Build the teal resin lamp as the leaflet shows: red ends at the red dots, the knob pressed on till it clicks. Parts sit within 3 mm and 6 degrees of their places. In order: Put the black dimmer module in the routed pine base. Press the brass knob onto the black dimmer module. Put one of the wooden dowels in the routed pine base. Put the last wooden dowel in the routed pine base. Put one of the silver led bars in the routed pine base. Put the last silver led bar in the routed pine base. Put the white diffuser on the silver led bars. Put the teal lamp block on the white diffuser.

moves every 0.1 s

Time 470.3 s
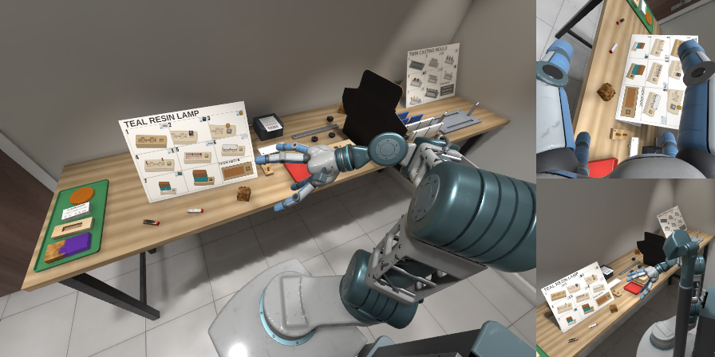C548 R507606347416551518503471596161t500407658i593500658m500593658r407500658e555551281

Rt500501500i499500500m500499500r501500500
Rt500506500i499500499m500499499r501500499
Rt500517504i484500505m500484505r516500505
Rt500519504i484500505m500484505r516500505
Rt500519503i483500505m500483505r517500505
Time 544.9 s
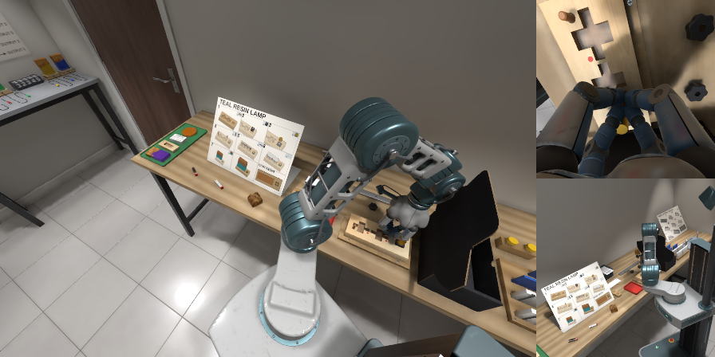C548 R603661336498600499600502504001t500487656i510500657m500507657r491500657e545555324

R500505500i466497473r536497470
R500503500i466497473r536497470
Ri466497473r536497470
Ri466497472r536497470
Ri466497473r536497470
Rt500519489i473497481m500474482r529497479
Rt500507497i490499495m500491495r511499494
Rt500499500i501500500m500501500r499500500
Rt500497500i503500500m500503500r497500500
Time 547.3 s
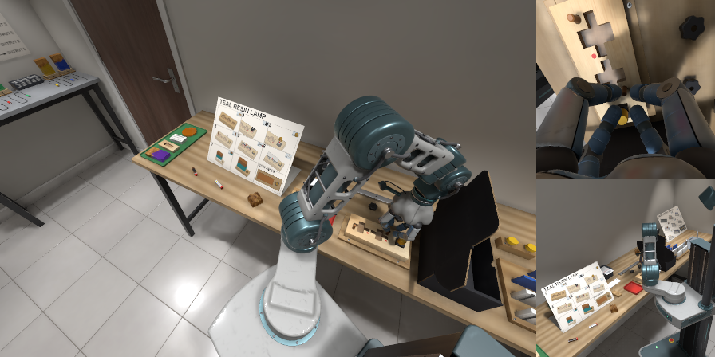C548 R603655336499600500600501504023t500479657i521500658m500521658r480500657e542554323

R500486500
R500493500
hold
hold
Ri501500500r499500501
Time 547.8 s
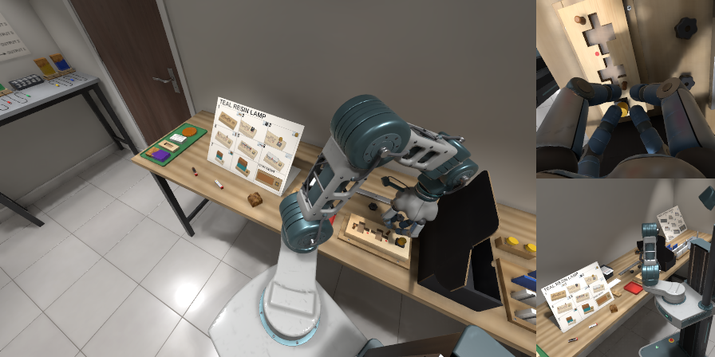C548 R603651336498600500600502504023t500479657i521500658m500521658r480500657e540554323

Rt500490504i515500505m500510503r486500505
Rt500466507i546500507m500534507r457500507
Rt500450505i584500492m500556504r416500492
Rt500445498i583500480m500560497r416500480
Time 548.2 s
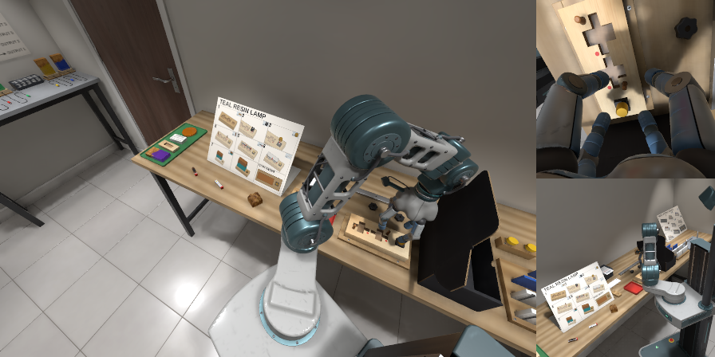C548 R603651336498600500600502504082t500448665i562500665m500549665r440500665e540554323

Rt500458493i556500479m500544493r443500479
Rr474500486
Ri513500490r488500492
Ri508500493r491500493
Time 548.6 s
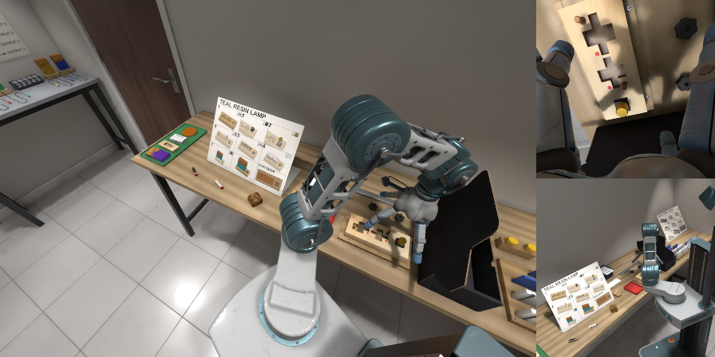C548 R603651336498600500600502504161t500407658i618500644m500592658r382500644e540554323

Rt500502498i505500495m500504497r495500495
Rt500512503i505500495m500493502r495500495
Rt500529507i504500496m500484505r496500496
Rt500529505i501500499m500484505r499500498
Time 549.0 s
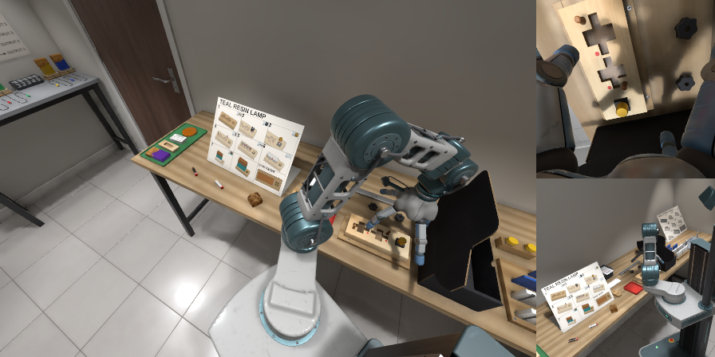C548 R603651336498600500600502504158t500414659i624500638m500591658r376500638e540554323

Rt500530503m500483504
Rt500529499m500483503
Rt500529496m500483502
Rt500527495m500483502
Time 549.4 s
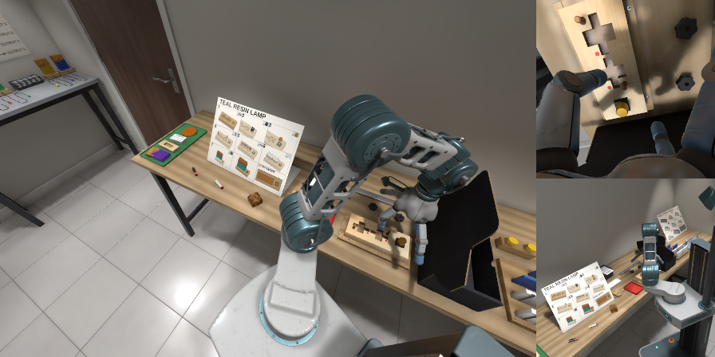C548 R603651336498600500600502504089t500459662i624500637m500567664r379500639e540554323

Rt500521495m500483500r497500498
Rm500483500
Rm500483499
Rm500483498
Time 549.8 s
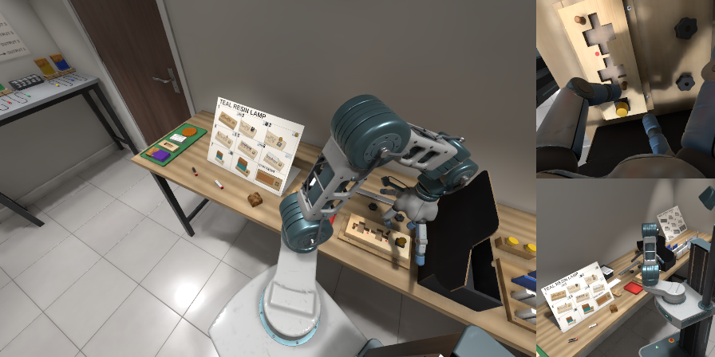C548 R603651336498600500600502504049t500479657i624500637m500547664r376500637e540554323

Rm500484497
R499498500m500484496
R499490500m500484496
R497481502m500487496
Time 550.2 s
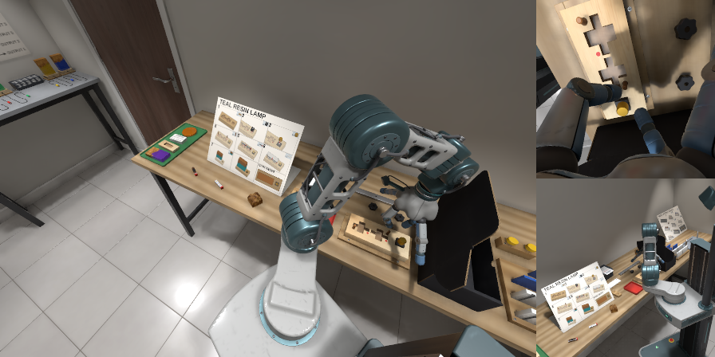C548 R602649336498600500600502504030t500480657i624500638m500528660r376500637e539553322

R489471508501499500500
R479465514503498500500
R467466521505496499500
R457471526508495498500
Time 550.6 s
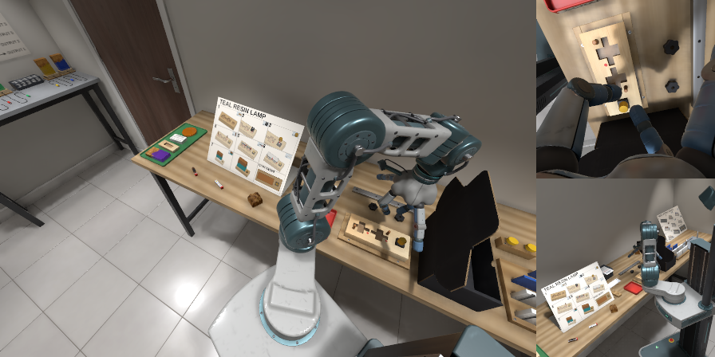C548 R594636341500600504600500507022t500480657i624500638m500520658r376500637e527551321

R451478530509493498500
R448484531509492498500
R446490531509492498500
R445493530509493498500
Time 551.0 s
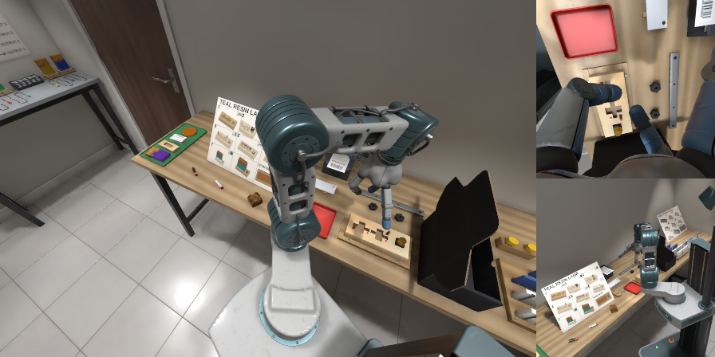C548 R572628355503599517598494517022t500480657i624500638m500520658r376500637e505552317

R444495529509492498500
R443498529507492498500
R442500528505492498500
R442501528504492498500
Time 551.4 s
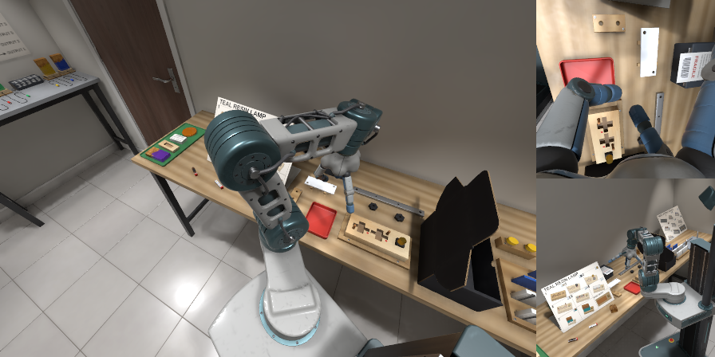C548 R548627367505596527595488527022t500480657i624500638m500520658r376500637e487554309

R442503526503492498500
R442504525502492498500
R442505524500493498500
R441506523499493498500
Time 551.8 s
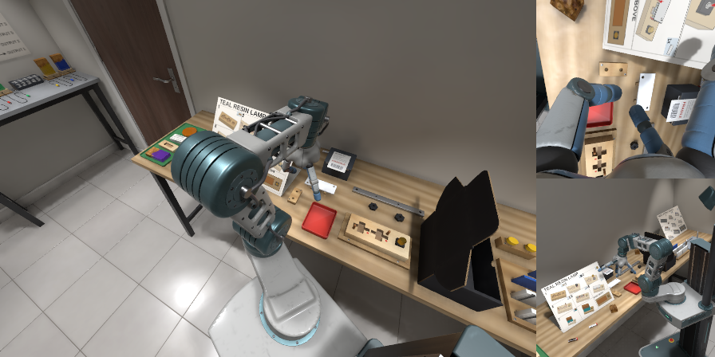C548 R522628378505596529591484537022t500480657i624500638m500520658r376500637e483554298

R441508522497492498500
R441510521496492499500
R441511520495493499500
R441513519494493500500
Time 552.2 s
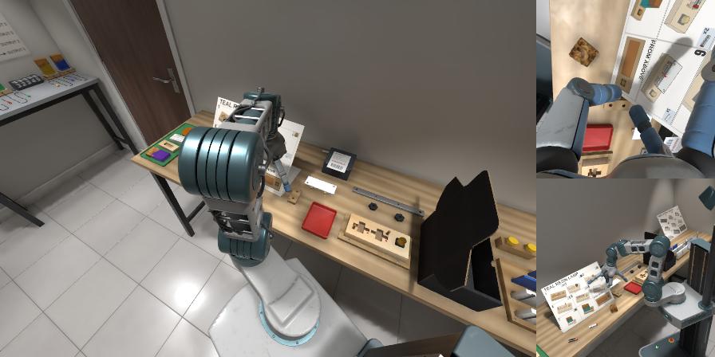C548 R497632386504597523586485548022t500480657i624500638m500520658r376500637e485551302

R441515517493492500500
R442517516492492501500
R442519515492493501500
R443523514492493501500
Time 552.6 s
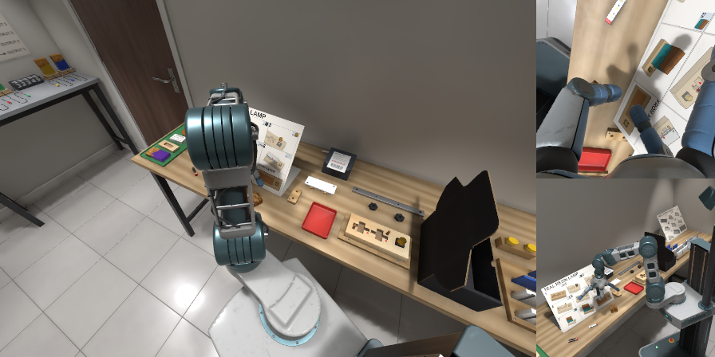C548 R471640393503599511581491558022t500480657i624500638m500520658r376500637e480552318

R445528512493493502500
R449532511493494502500
R460534508495496502500
R471535506497497502500
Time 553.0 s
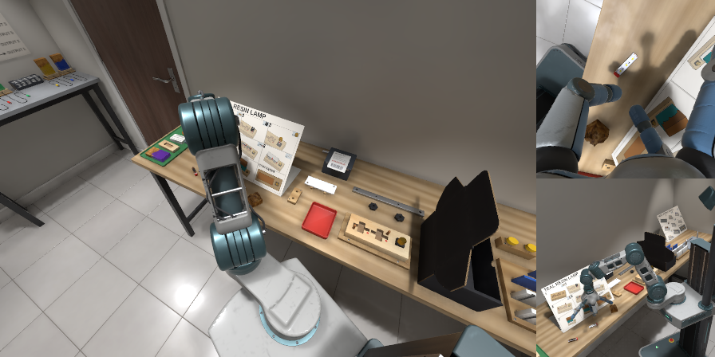C548 R449653397501600501576499565022t500480657i624500638m500520658r376500637e471559334

R484529503
R493522501
R499512500
hold
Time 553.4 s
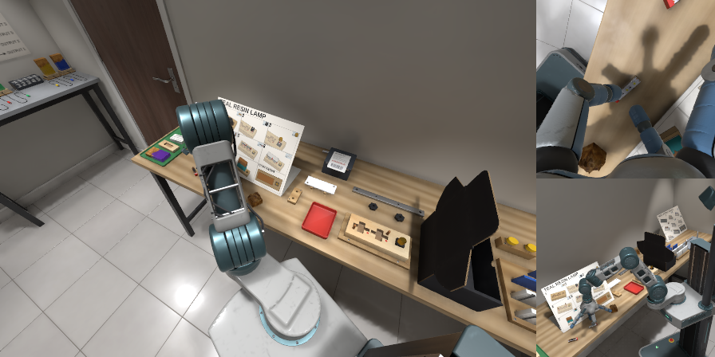C548 R444663397500600500575500566022t500480657i624500638m500520658r376500637e467563339

hold
R501499501
R501500501
R501505501
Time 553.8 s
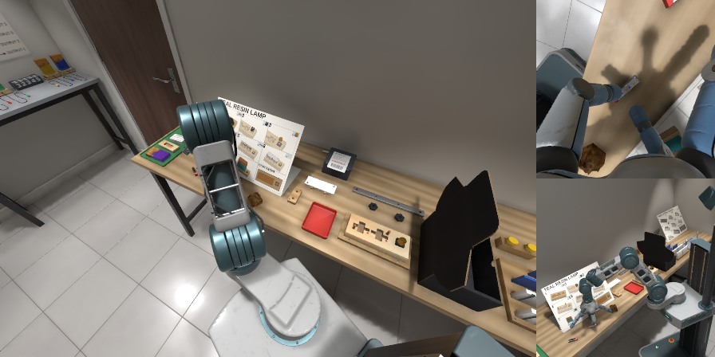C548 R444663397500600500575500566022t500480657i624500638m500520658r376500637e468562339

R501511500
R501515500
R501516500500499500500
R500515500
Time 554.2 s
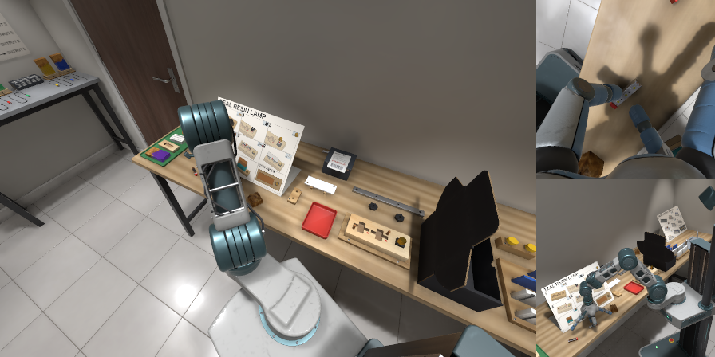C548 R445668398500600500575500567022t500480657i624500638m500520658r376500637e467564341

R500512500
R500506500
hold
hold
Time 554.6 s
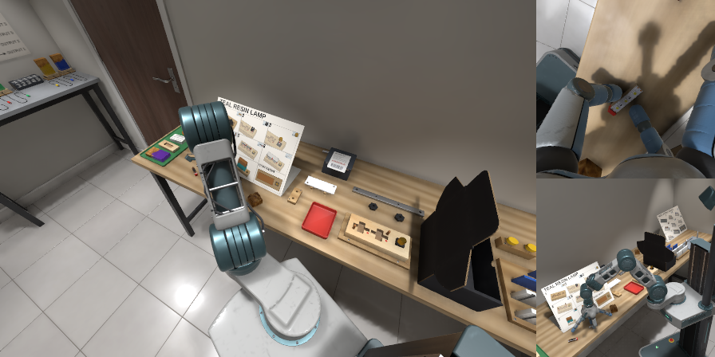C548 R445672398500600500574500567022t500480657i624500638m500520658r376500637e466565343

R500500500t500505500m500495500r500500501
hold
Rt500505500m500495500
Rt500505500m500494500
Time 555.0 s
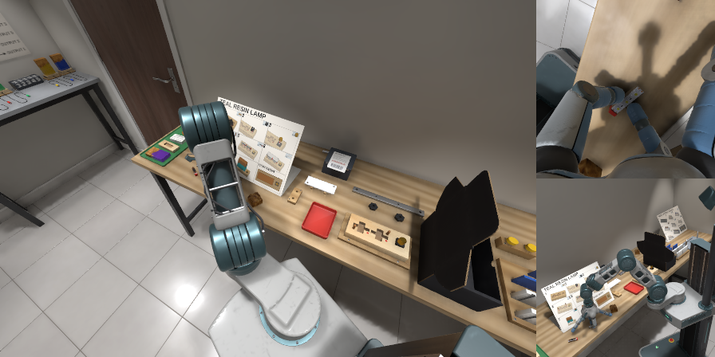C548 R445672398500600500574500567011t500485657i624500638m500515658r376500638e466565343

Rt500505500m500494500
Rt500501499m500498499
Rt500504497i498500502m500492495r501500501
Rt500508495i495500505m500486492r505500504
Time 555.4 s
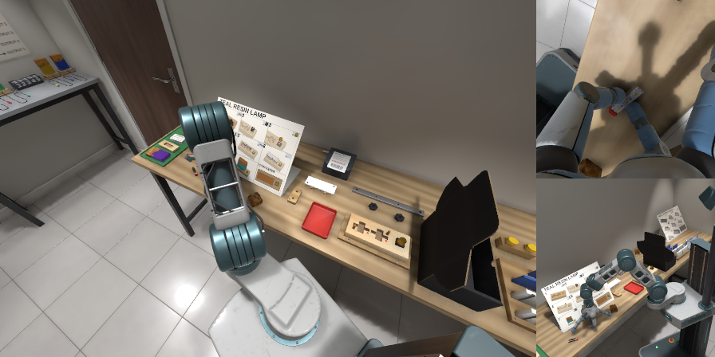C548 R445672398500600500574500567008t500486657i623500638m500513658r376500638e466565343

Rt500511494i493500506m500483490r507500506
Ri493500506r507500506
Ri493500505r507500505
Ri493500505r507500505
